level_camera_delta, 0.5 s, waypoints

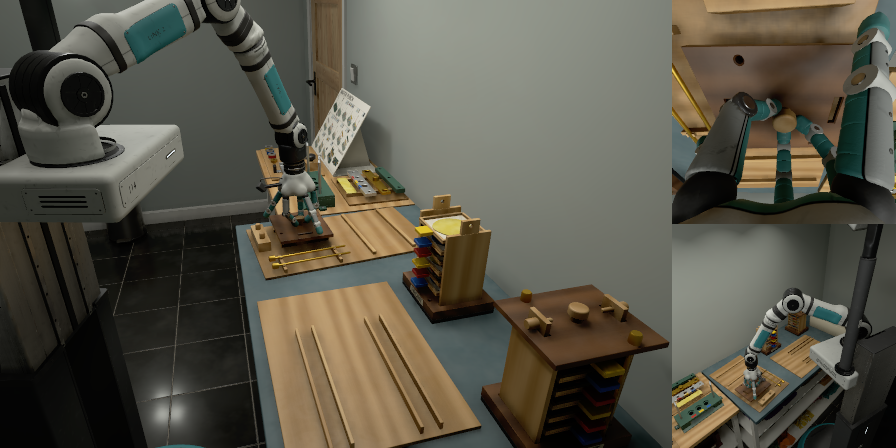R -110 587 1236, 5 100 1, 61 -4 79, 21, tips 0 -18 146, 102 -33 139, 11 16 146, -11 15 146, -102 -33 139. Base. Camera 647, 0 44 90, 100 1 0

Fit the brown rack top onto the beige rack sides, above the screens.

R499465499500500500485t500526482i498501502m487481486r514480485l502501502 B500500500
